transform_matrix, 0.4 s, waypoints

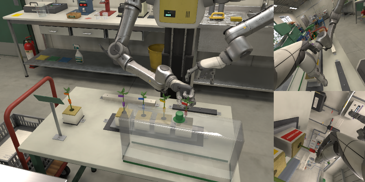R 648 123 156, 95 16 -27, -16 99 2, 0, tips 18 43 123, 20 57 124, 7 49 67, -11 47 60. L 496 167 224, -10 -21 -97, -27 94 -18, 104, tips 9 10 133, 26 -112 135, 7 -113 135, -11 -44 71. Base. Camera 1500 142 776, -81 -24 -54, -27 96 -3
right matrix: -0.265 -0.161 0.951 0.648 -0.027 0.987 0.159 0.123 -0.964 0.016 -0.265 0.156; gripper: 0.000; thumb: 0.018 0.043 0.123; index: 0.020 0.057 0.124; middle: 0.007 0.049 0.067; ring: -0.011 0.047 0.060
left matrix: -0.957 -0.273 -0.098 0.496 -0.247 0.945 -0.215 0.167 0.151 -0.181 -0.972 0.224; gripper: 0.104; thumb: 0.009 0.010 0.133; index: 0.026 -0.112 0.135; middle: 0.007 -0.113 0.135; ring: -0.011 -0.044 0.071
base: 0.000 0.000 0.000

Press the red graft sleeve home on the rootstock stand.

right matrix: -0.263 -0.160 0.951 0.648 -0.028 0.987 0.159 0.124 -0.964 0.015 -0.265 0.156; thumb: 0.019 0.053 0.118; index: 0.020 0.052 0.122; middle: 0.007 0.049 0.068
left matrix: -0.973 -0.219 -0.073 0.502 -0.196 0.951 -0.239 0.161 0.121 -0.218 -0.968 0.232; thumb: 0.009 0.011 0.133; middle: 0.007 -0.112 0.135
